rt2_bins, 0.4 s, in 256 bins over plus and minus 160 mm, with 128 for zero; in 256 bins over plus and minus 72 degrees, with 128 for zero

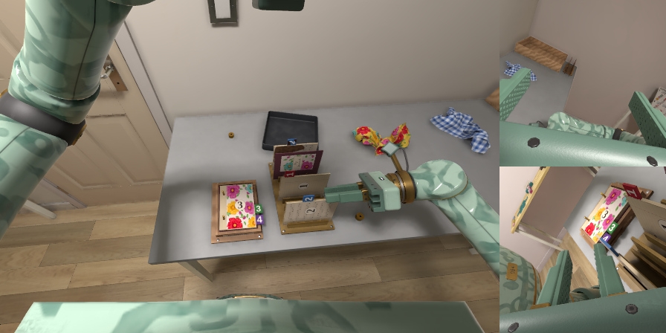R 350 -190 177, 6 93 -36, 77 -27 -58, 26. L 354 -117 575, 15 -99 -7, -96 -16 23, 110. Base. Head 0 54. Camera 129 0 595, 59 0 -81, 0 -100 0

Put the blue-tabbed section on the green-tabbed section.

0 142 91 127 114 114 151 196 128 128 128 128 128 128 0 128 128 128 128 128
